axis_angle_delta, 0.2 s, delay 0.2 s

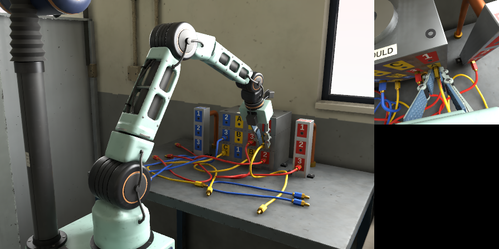R 680 -79 117, 53 0 -85, 0 -100 -1, 17. Base. Camera -515 -555 474, 80 55 -23, 56 -83 0

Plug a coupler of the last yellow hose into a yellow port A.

position: 0.0 0.0 0.1; rotation: -0.09 -0.99 -0.06 2.6; gripper: 0.0
base: 0.1 0.0 0.0
